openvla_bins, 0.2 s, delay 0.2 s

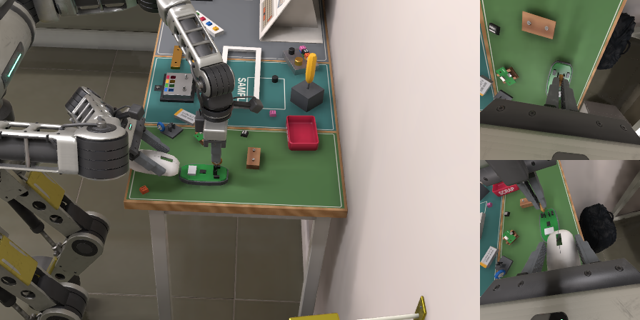R -173 -1 1509, 70 53 47, -5 70 -71, 57. L -53 -12 1536, -3 72 70, -5 70 -72, 6. Base. Camera 1914, 3 -72 -70

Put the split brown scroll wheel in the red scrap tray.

128 128 128 128 128 128 109 159 107 137 128 144 112 8 128 128 128
